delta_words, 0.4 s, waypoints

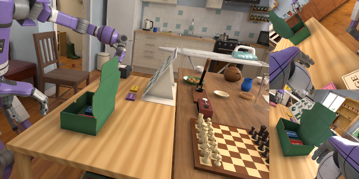R -285 316 520, 22 96 14, 81 -27 52, 52, tips 15 13 125, 21 80 125, 4 80 125, -13 81 122. L -90 373 1227, 0 100 -2, 17 2 99, 95, tips 15 8 124, 21 -102 126, 4 -102 125, -12 -102 121. Base. Camera 1230, 4 36 93, 99 -11 0

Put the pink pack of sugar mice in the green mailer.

R right 0t500500500i500500500m500499500r500500500 L right 4 down 16 away 30 tipaway 1 open 1t500500500i500500500m500499500r500500500 B500500500
